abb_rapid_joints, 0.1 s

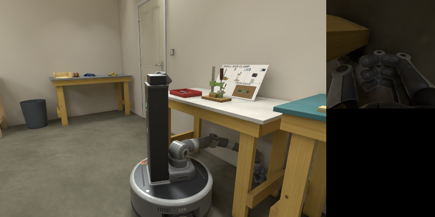R joints -32 93 -66 51 -98 -63 57, 833 33 8, 22 -24 -95, -59 74 -32, 44, tips 0 -93 176, 30 -25 119, 0 -25 119, -30 -25 119. Torso joints 48. Base. Camera -256 -1113 1043, 17 95 -25, 98 -18 -1
MoveAbsJ [-32.0,92.9,-66.0,51.2,-98.0,-62.8,56.6], vmax, fine, tool0;
g_MoveTo 44.4;
Set_thumb [0.0,-93.0,176.0];
Set_index [30.3,-25.2,119.0];
Set_middle [0.0,-25.2,119.2];
Set_ring [-30.3,-25.3,119.3];
Set_torso [48.3];
Set_base [0.0,0.0,0.0];

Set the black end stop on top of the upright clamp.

MoveAbsJ [-32.3,92.8,-65.9,51.5,-97.9,-62.8,56.6], vmax, fine, tool0;
Set_thumb [0.0,-92.3,175.8];
Set_index [30.3,-25.2,118.8];
Set_middle [0.0,-25.3,119.8];
Set_ring [-30.3,-25.3,119.1];
Set_base [0.3,0.0,0.0];
